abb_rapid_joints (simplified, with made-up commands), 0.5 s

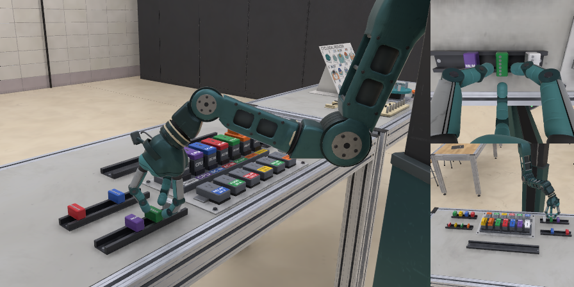R joints -67 9 101 14 -64 148, 248 413 852, 17 11 -98, 8 -99 -10, 31, tips 0 -24 152, 21 12 152, -21 12 152. Torso joints 716. Base. Camera -532 512 1245, 91 -26 -31, -27 -96 2
MoveAbsJ [-66.9,8.6,100.5,13.8,-64.5,148.1], v10, fine, tool0;
g_MoveTo 31.5;
Set_thumb [0.0,-24.2,152.3];
Set_index [20.9,12.1,152.1];
Set_middle [-20.6,11.9,152.3];
Set_torso [716.5];
Set_base [0.0,0.0,0.0];

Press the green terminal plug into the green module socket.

MoveAbsJ [-67.1,7.7,97.3,14.0,-59.7,146.9], v40, fine, tool0;
g_MoveTo 21.5;
Set_thumb [0.0,-21.1,152.5];
Set_index [18.1,9.9,152.5];
Set_middle [-13.3,8.0,152.3];
